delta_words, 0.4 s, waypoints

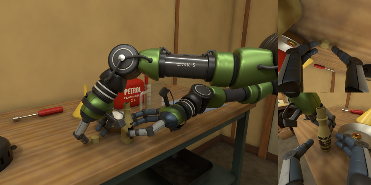R -22 219 491, -96 26 -7, -7 0 100, 57, tips 0 -38 145, 12 37 146, -12 37 146. L -133 240 490, -26 87 43, -65 17 -74, 36, tips 0 27 145, 12 -26 146, -12 -26 146. Camera 266, 0 23 97, 100 1 0

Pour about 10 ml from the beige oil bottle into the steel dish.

R left 5 down 2 near 1 tipaway 0 open 1t500500500i500499500m500499500 L down 5 open 1t500500500i500500500m500500500
